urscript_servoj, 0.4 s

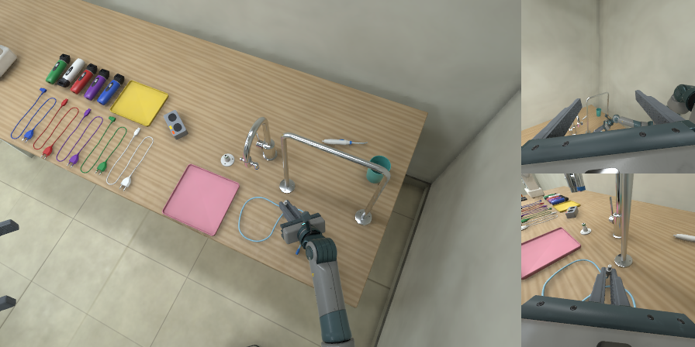R joints 5 20 8 92 -138 49 -13, 677 -387 44, 79 21 -58, 10 -97 -21, 10. L joints 54 41 -14 121 -65 63 -5, 512 111 657, 11 -99 -7, -98 -12 19, 128. Torso joints 832. Camera 302 -325 1226, 40 -1 -92, -24 -97 -9
servoj([0.0856, 0.3526, 0.1319, 1.6060, -2.4007, 0.8531, -0.2250]) # right
rq_move(234) # right
servoj([0.9418, 0.7141, -0.2358, 2.1043, -1.1370, 1.0994, -0.0831]) # left
rq_move(0) # left
set_torso([0.832])

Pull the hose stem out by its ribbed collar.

servoj([0.0712, 0.3579, 0.1411, 1.6046, -2.3789, 0.8487, -0.2260]) # right
rq_move(255) # right
